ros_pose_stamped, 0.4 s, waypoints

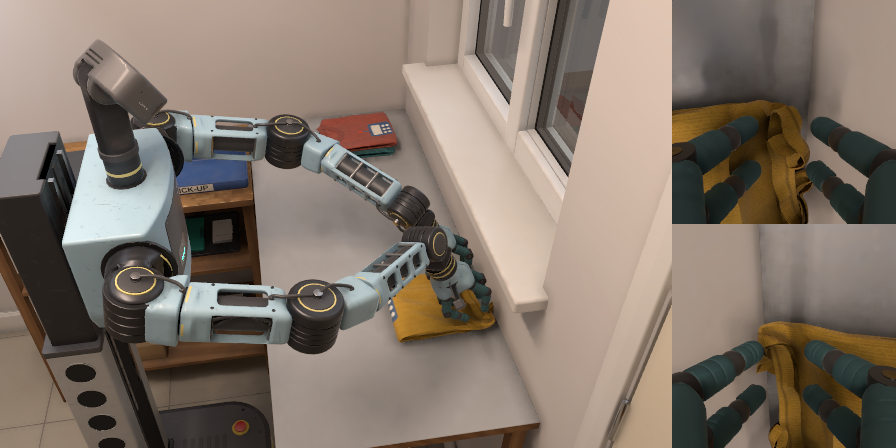R 686 -65 64, 50 1 -87, -87 0 -50, 27, tips 18 -22 131, 19 22 131, -19 22 131, -19 -22 131. L 683 53 58, 50 0 -86, 86 0 50, 35, tips 18 26 131, 19 -25 131, -19 -25 131, -19 25 131. Base. Camera 303 -994 1119, 9 76 -65, 99 -14 -3
right_pose: {position: {x: 0.6859, y: -0.0653, z: 0.0636}, orientation: {x: -0.683, y: 0.683, z: -0.182, w: 0.186}}
right_gripper: {position: 0.0275}
right_thumb: {thumb_x: 0.0184, thumb_y: -0.0217, thumb_z: 0.1308}
right_index: {index_x: 0.0186, index_y: 0.0220, index_z: 0.1308}
right_middle: {middle_x: -0.0186, middle_y: 0.0219, middle_z: 0.1309}
right_ring: {ring_x: -0.0186, ring_y: -0.0218, ring_z: 0.1310}
left_pose: {position: {x: 0.6825, y: 0.0528, z: 0.0577}, orientation: {x: 0.682, y: 0.683, z: 0.183, w: 0.185}}
left_gripper: {position: 0.0354}
left_thumb: {thumb_x: 0.0184, thumb_y: 0.0261, thumb_z: 0.1312}
left_index: {index_x: 0.0186, index_y: -0.0255, index_z: 0.1311}
left_middle: {middle_x: -0.0186, middle_y: -0.0251, middle_z: 0.1312}
left_ring: {ring_x: -0.0186, ring_y: 0.0251, ring_z: 0.1310}
base: {forward: 0.0000, left: 0.0000, turn_left: 0.000}

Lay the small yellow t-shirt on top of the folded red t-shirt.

right_pose: {position: {x: 0.6630, y: -0.0762, z: 0.1084}, orientation: {x: -0.687, y: 0.685, z: -0.171, w: 0.170}}
right_gripper: {position: 0.0277}
right_thumb: {thumb_x: 0.0184, thumb_y: -0.0219, thumb_z: 0.1309}
right_index: {index_x: 0.0186, index_y: 0.0214, index_z: 0.1309}
right_middle: {middle_x: -0.0186, middle_y: 0.0214, middle_z: 0.1307}
right_ring: {ring_x: -0.0186, ring_y: -0.0217, ring_z: 0.1308}
left_pose: {position: {x: 0.6777, y: 0.0528, z: 0.0914}, orientation: {x: 0.682, y: 0.684, z: 0.183, w: 0.185}}
left_gripper: {position: 0.0520}
left_thumb: {thumb_x: 0.0184, thumb_y: 0.0343, thumb_z: 0.1311}
left_index: {index_x: 0.0186, index_y: -0.0343, index_z: 0.1310}
left_middle: {middle_x: -0.0186, middle_y: -0.0345, middle_z: 0.1310}
left_ring: {ring_x: -0.0186, ring_y: 0.0345, ring_z: 0.1309}
base: {forward: 0.0001, left: -0.0002, turn_left: 0.001}
